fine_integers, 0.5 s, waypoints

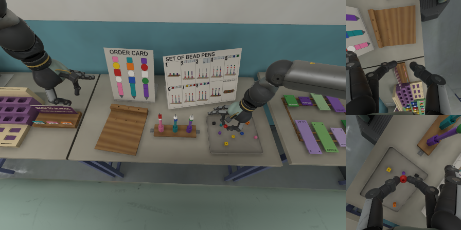R 450 -233 147, -4 21 -98, 74 67 11, 13, tips 0 -16 145, 23 91 138, 0 15 146, -23 90 138. L 446 376 334, 0 -1 -100, -95 30 0, 27, tips 0 23 144, 23 -100 131, 0 -22 146, -23 -102 129. Base. Head 2 59. Camera 123 2 763, 52 2 -86, 4 -100 0
44963,-23260,14723,-12092,-27520,-2617,1316,0,-1604,14515,2303,9090,13825,0,1482,14636,-2303,9028,13828,44637,37597,33401,18594,-25285,102,2710,0,2310,14433,2303,-10017,13138,0,-2171,14630,-2303,-10241,12913,0,0,0,351,10233

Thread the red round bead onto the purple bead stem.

47464,-12129,20694,-17082,-24402,-1956,0,0,-1317,14367,2303,9079,13835,0,1019,14468,-2303,9093,13796,44651,37673,33369,18594,-25287,109,2730,0,2322,14428,2303,-10260,12902,0,-2173,14633,-2303,-10246,12906,1,6,4,344,10229
